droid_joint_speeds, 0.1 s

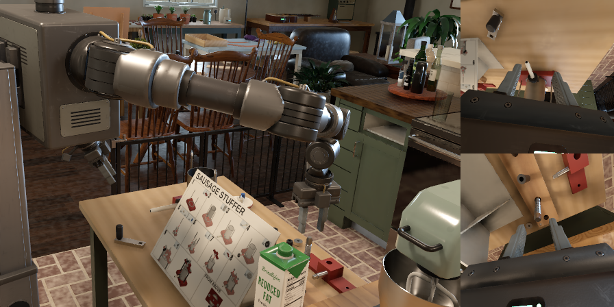R joints 80 57 -98 83 -74 -3 -130, 507 -482 235, 0 1 -100, 92 -40 -1, 42. L joints 44 47 -125 139 47 -70 39, 298 185 175, 43 -25 -87, 50 87 0, 56. Torso joints 927. Base. Camera -420 -1165 852, 63 69 -36, 75 -65 7

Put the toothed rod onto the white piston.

[-0.02, 0.02, 0.00, 0.02, 0.02, -0.01, 0.00, 0.62, -0.05, 0.00, 0.06, 0.00, 0.02, -0.01, -0.06, 0.50, 0.002, 0.000, 0.000, 0.00]
